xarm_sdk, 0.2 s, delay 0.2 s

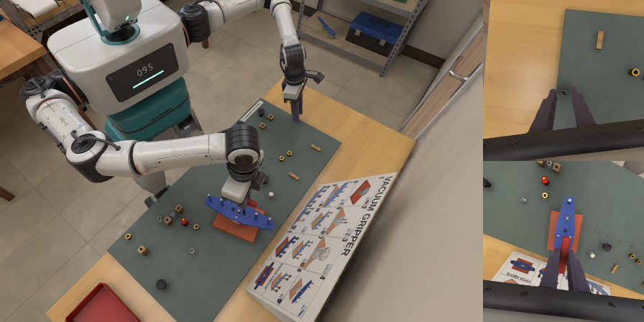R 558 -8 185, 0 0 -100, -41 91 0, 15. L 392 419 50, 19 9 -98, 42 -91 0, 30. Base. Camera 774 -196 863, -39 33 -86, 67 74 -2
right.set_servo_cartesian([558.1, -7.9, 185.2, -179.9, 0.1, -155.6])
right.set_gripper_position(99)
left.set_servo_cartesian([392.1, 418.8, 49.6, 179.9, -12.2, 24.9])
left.set_gripper_position(197)
base.move(0.0, 0.0, 0.0)

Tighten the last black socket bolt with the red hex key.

right.set_servo_cartesian([558.2, -7.9, 182.3, -179.9, 0.2, -203.6])
right.set_gripper_position(0)
left.set_servo_cartesian([392.7, 418.8, 49.2, 180.0, -12.2, 24.9])
